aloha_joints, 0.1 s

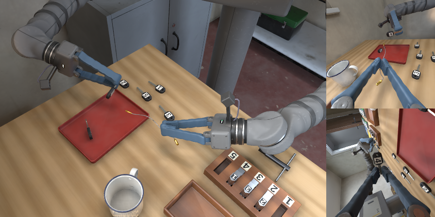R joints 55 53 -48 67 -73 105 -22, 575 -274 1026, -3 96 -28, -11 -28 -95, 6. L joints 59 19 -60 67 -73 55 -109, 658 -97 998, 12 -96 -24, -92 -1 -40, 0. Camera 1046 7 1586, -59 -18 -78, -32 95 3
[1.035, 0.327, -1.041, 1.176, -1.273, 0.963, -1.896, 0.00, 0.952, 0.920, -0.839, 1.169, -1.281, 1.832, -0.388, 0.05]

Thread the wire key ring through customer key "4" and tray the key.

[0.953, 0.310, -1.015, 1.276, -1.268, 0.808, -1.776, 0.00, 0.954, 0.911, -0.838, 1.122, -1.275, 1.889, -0.518, 0.00]
